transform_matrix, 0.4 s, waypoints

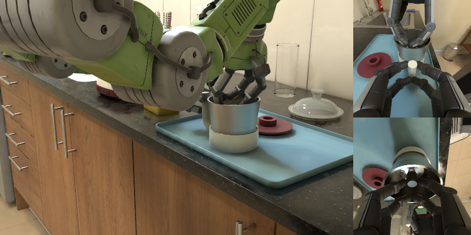R 470 -31 95, 14 35 -93, -93 37 0, 23, tips 19 -19 143, 18 20 145, -18 8 143, -18 -9 143. L 478 54 73, -13 -85 -51, -99 15 0, 11, tips 19 13 146, 18 -13 147, -18 -7 144, -18 6 143. Base. Camera -192 -585 333, 65 70 -30, 73 -68 -1
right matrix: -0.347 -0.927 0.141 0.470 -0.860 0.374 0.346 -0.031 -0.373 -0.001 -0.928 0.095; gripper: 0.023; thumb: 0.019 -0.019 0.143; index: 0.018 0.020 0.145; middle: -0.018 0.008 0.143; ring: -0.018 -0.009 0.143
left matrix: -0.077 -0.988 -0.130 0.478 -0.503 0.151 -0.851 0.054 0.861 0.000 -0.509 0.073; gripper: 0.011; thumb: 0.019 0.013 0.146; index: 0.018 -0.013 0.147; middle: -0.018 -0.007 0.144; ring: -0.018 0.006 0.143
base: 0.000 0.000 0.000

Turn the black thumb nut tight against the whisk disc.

right matrix: -0.347 -0.927 0.141 0.470 -0.860 0.374 0.346 -0.027 -0.373 -0.001 -0.928 0.094; gripper: 0.033; thumb: 0.019 -0.026 0.146; index: 0.018 0.023 0.146; middle: -0.018 0.010 0.146; ring: -0.018 -0.012 0.147
left matrix: -0.077 -0.988 -0.132 0.478 -0.496 0.152 -0.855 0.053 0.865 0.000 -0.501 0.073; gripper: 0.000; thumb: 0.019 0.007 0.143; index: 0.018 -0.005 0.143; middle: -0.018 -0.004 0.143; ring: -0.018 0.005 0.143
